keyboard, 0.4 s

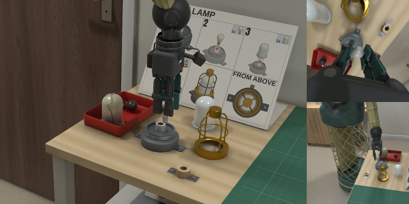R 57 553 1118, 1 100 0, -37 1 -93, 29. Camera 678, 2 44 90, 100 -5 0

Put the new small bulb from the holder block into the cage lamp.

> a8 f3 w24 q3 x3
